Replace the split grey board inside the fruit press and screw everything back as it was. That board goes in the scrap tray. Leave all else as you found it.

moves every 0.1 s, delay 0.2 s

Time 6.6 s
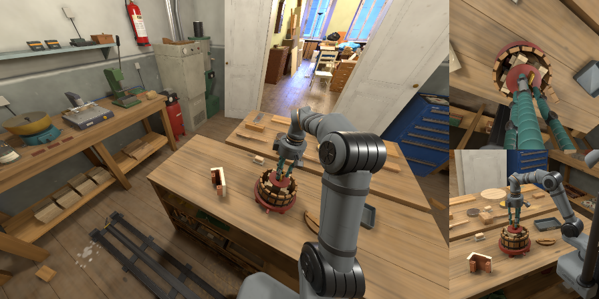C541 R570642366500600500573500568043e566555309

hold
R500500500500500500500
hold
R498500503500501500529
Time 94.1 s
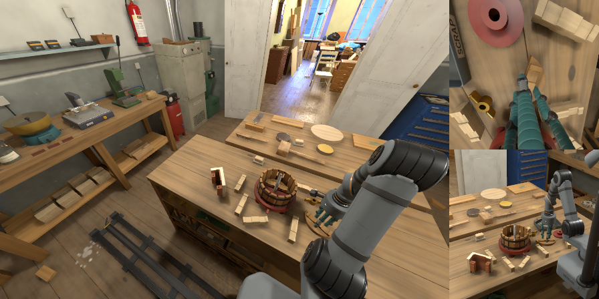C541 R614684327500600500505500400039e594559304

hold
hold
hold
hold
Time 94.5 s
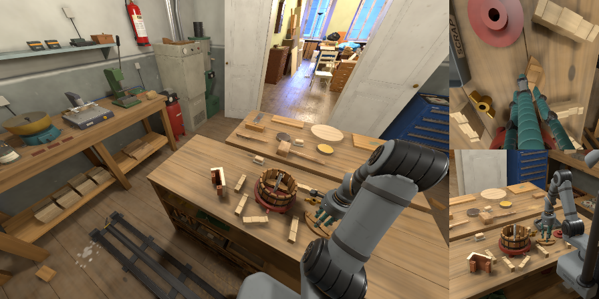C541 R614684327500600500505500400038e594559304

R500484500
R500467500
R500453499500497500500
R499447499500494500500
R499444500500493500500
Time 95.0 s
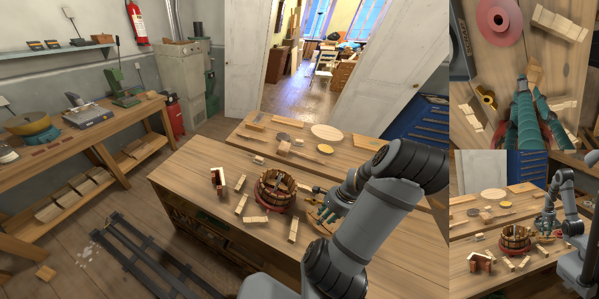C541 R615672327500600500507500400038e589553297

R497444502499492500500
R491446506499492500500
R484449511500492501500
R475456518500491501500
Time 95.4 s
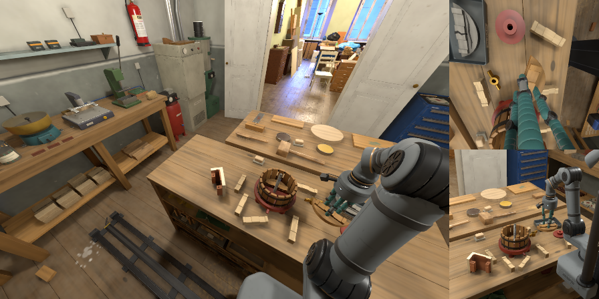C541 R613648328501600500518500402038e579547286

R467465524499491500500
R459477529499491500500
R455487532500491500500
R454494533500491501500
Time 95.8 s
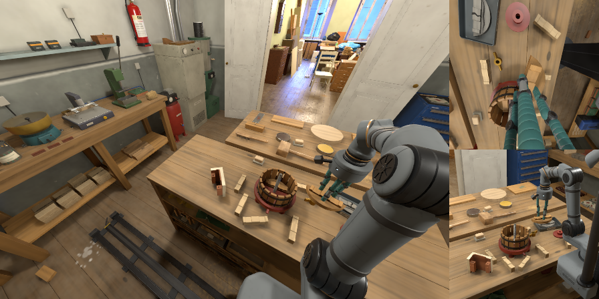C541 R600633337501600500530500405038e572547286

R454498532500492501500
R454500533501492501500
R454500532501491500500
R460499528501491500500
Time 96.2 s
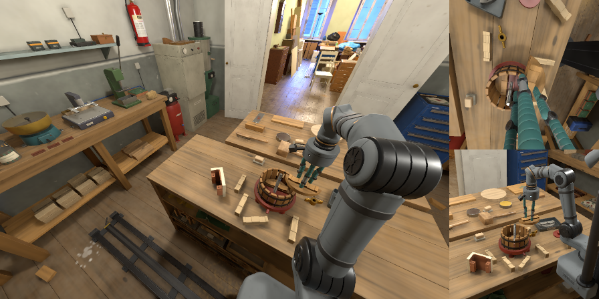C541 R580631351500600500542500409038e565548295

R468500522501492500500
R483500513501495501500
hold
R500499500
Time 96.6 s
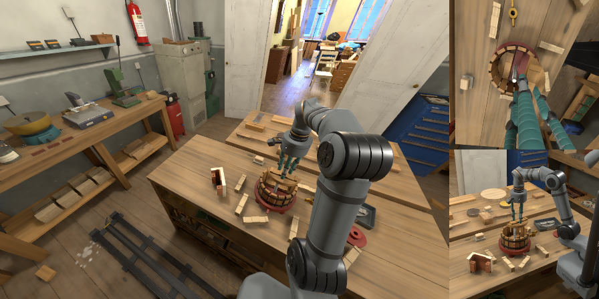C541 R567632361501600500552500415038e560551302

R501499499
hold
hold
R501515500
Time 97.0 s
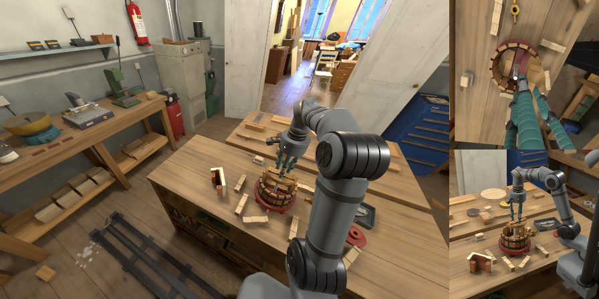C541 R567631361500600501552501415038e560551302

R500531501
R499544502499501500500
R500549501
R500553500
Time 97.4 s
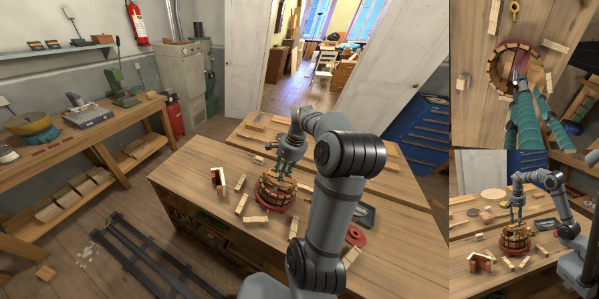C541 R567643361500600500552500414038e560552305

R500552500
R500545499
R499538498501500500500
R499527499
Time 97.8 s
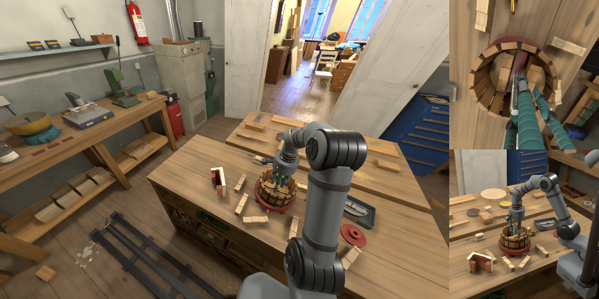C541 R567665361500600499551499414038e560557313

R499517499
R500510500
R500508500
R501509501
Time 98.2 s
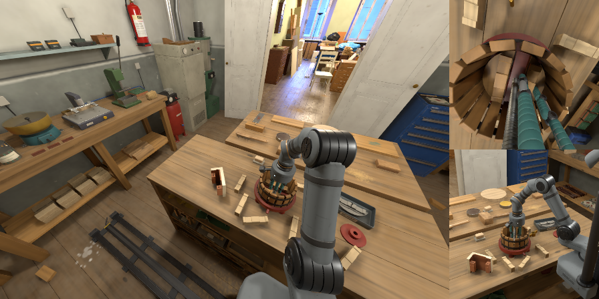C541 R567672361500600501551500414038e560559317

hold
hold
R500505500
R500502500
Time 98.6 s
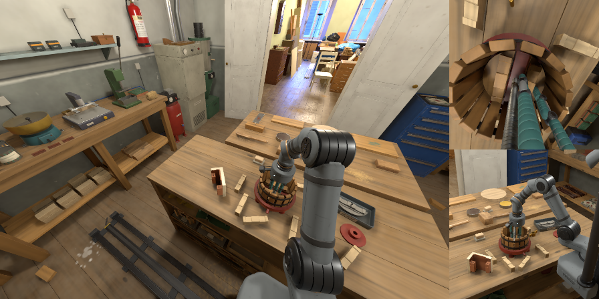C541 R567672362500600501551500414038e560559318

R500502499
R499502499
hold
R499503499
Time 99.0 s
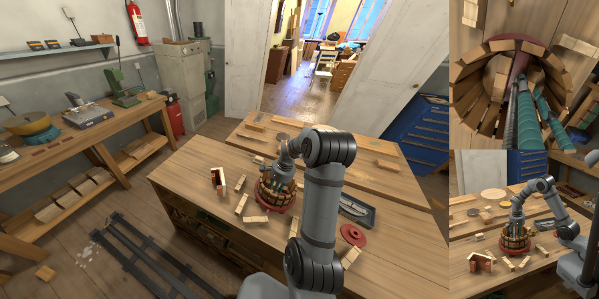C541 R567672361500600500551500414038e560559317

R500506499
R500508499
hold
R500509500
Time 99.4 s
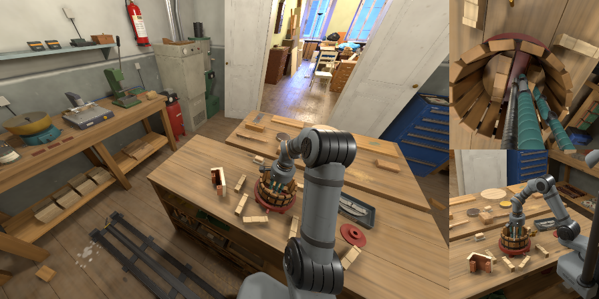C541 R567672361501600501551501414038e560559317

hold
hold
R499505499
R499502499
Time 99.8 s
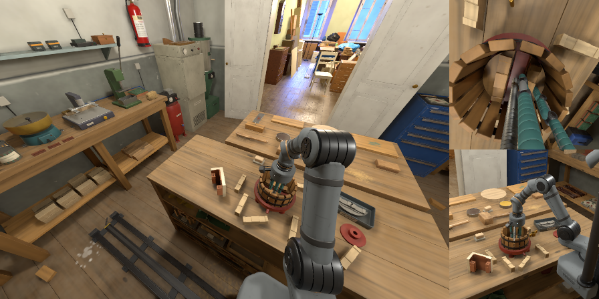C541 R567672361501600501551501414038e560559318

R499502498
R501502498
R502502499
R502501501
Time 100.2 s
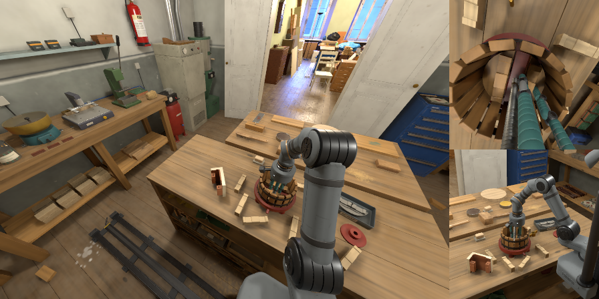C541 R567672360500600500551500414038e560559317

R500499502
R498499502
R497499501
R498500499
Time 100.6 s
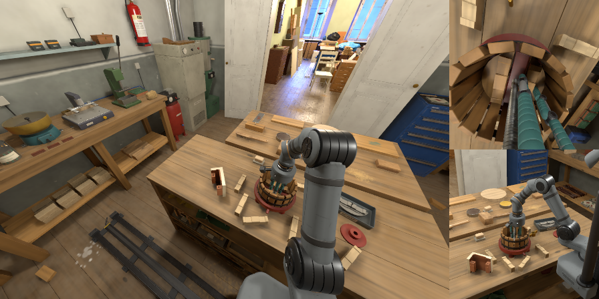C541 R567673361500600500551500414038e560559317

R500503499
R502506499
R502505500
hold
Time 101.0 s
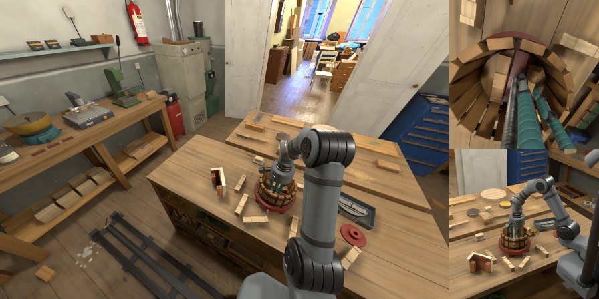C541 R566673361500600500551500414038e560559317

hold
R500500500
R500499500501500499518
hold
